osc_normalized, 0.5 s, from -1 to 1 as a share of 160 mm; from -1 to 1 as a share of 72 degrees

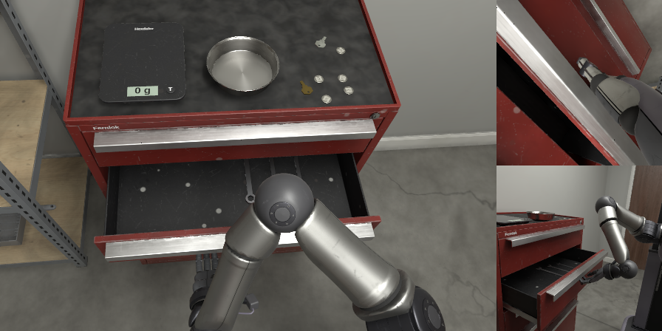R 374 -375 796, 0 -97 25, 0 -25 -97, 0, tips 54 81 67, 19 67 87, 4 71 93, -11 65 88. Camera 380 -87 1630, -11 -48 -87, -99 10 7

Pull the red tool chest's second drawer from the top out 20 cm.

[0.002, 0.089, -0.001, 0.000, 0.000, 0.000, 1.00, 0.000, 0.000, 0.000, 0.000, 0.000, 0.000, 0.000, 0.000, 0.000, -0.002, 0.003, 0.006]
